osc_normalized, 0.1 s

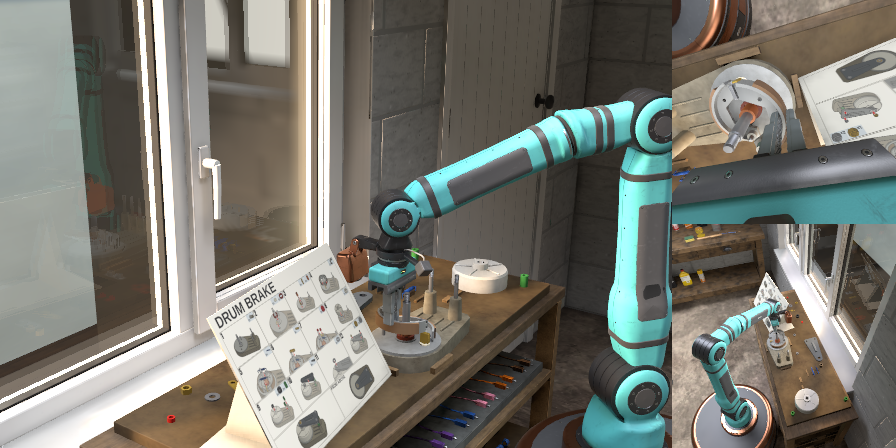R 448 396 840, 1 0 -100, 1 100 0, 9. Base. Camera -383 1784 1564, 54 -78 -31, -82 -57 1

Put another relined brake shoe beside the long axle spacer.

[0.001, 0.001, -0.013, 0.000, 0.000, 0.000, 1.00, 0.000, 0.000, 0.000]
